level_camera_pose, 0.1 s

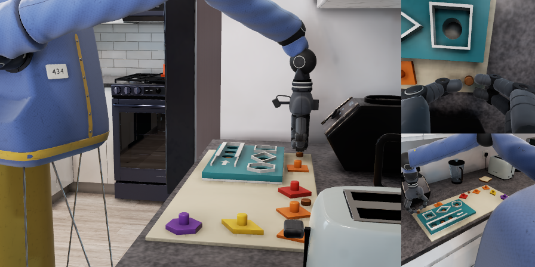R 299 340 1479, 0 100 0, 18 0 98, 21, tips 0 -22 158, 15 21 160, -15 22 160. Camera 370, 0 19 98, 100 0 0
R575585620500600500518500598021t500500500i500500500m500500500

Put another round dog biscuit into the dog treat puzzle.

R575588620501600500518500598021
